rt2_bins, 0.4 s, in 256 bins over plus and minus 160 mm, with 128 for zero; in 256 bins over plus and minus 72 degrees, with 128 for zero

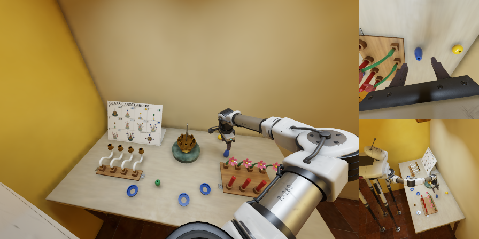R 812 -51 909, 11 -20 -97, 85 52 -1, 60. Base. Camera 250 32 1484, 73 29 -62, 37 -93 0

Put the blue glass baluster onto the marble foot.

0 132 112 102 118 122 132 116 128 128 128
